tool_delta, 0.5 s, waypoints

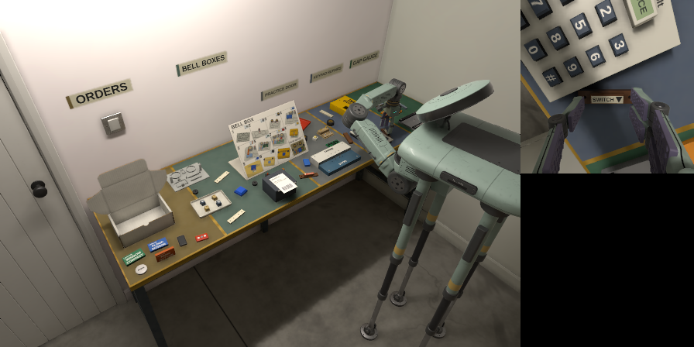R 673 1174 1740, 0 100 0, -17 0 99, 62. Base. Camera 1221, -1 65 76, 100 2 0

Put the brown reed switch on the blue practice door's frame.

R497501510500500499497
